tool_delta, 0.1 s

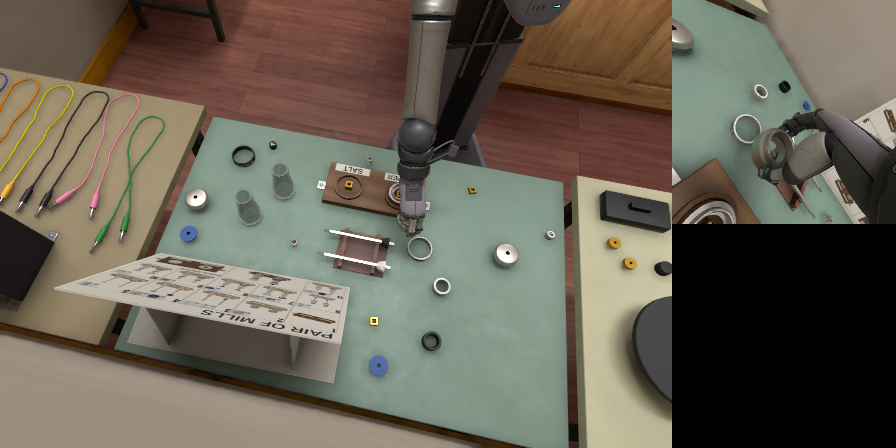R 179 801 374, 0 100 0, 0 0 -100, 49, tips 12 8 105, 20 70 105, 5 70 105, -8 31 50. Base. Camera 897, 1 91 41, 100 -2 0

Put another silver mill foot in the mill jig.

R448459503500500521485t501521497i499488499m500489498r500500500 B500500500
